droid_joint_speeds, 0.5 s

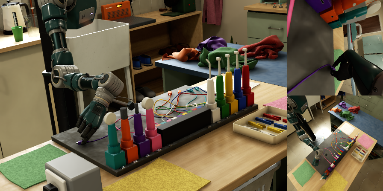R joints 18 23 19 74 -35 -89 30, 413 -580 38, -53 -23 -82, 36 -93 3, 1, tips 14 34 125, 16 57 126, 6 44 67, -10 40 58, -21 40 53. Torso joints 783. Base. Camera 1259 -1778 710, -42 84 -34, 91 42 -8

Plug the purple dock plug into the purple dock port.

[-0.23, 0.07, 0.05, 0.49, 0.28, 0.08, -0.45, 1.00, 0.000, 0.000, 0.000, 0.000, 0.000, 0.000, 0.000, 0.002, -0.006, -0.002, 0.002, -0.002, -0.001, 0.003, -0.004, 0.000, 0.000, 0.000, 0.000]
